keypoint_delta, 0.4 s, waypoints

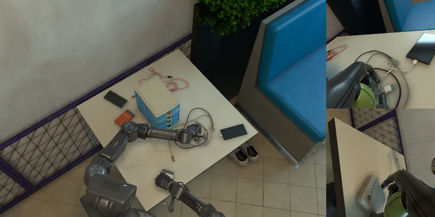R -33 1793 588, 14 86 49, -94 -3 33, 40, tips 14 9 124, 13 83 125, 6 45 63, -10 42 56, -22 41 51. L 172 1789 851, 29 95 -6, -22 1 -98, 14, tips 17 -26 107, 17 -68 108, 6 -43 74, -10 -40 66, -22 -39 60. Base. Camera 1812, -2 86 50, 100 2 0

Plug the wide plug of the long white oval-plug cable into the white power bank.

R501504499483501504511502494t504536493i506464492m500500500r500502499l501500500 L504505501498501495500501504t500500500i500500500m500500500r500499499l500500500 B500500500
